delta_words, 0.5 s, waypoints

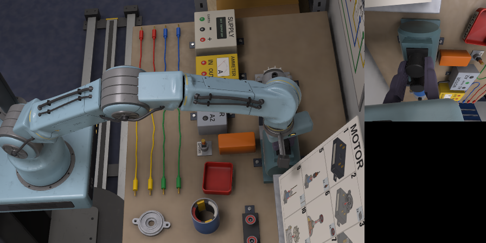R 83 1288 721, 1 100 -1, -97 0 -26, 27. Camera 1434, -10 84 53, 99 11 0

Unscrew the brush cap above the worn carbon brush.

R down 1 ccw 1 open 15
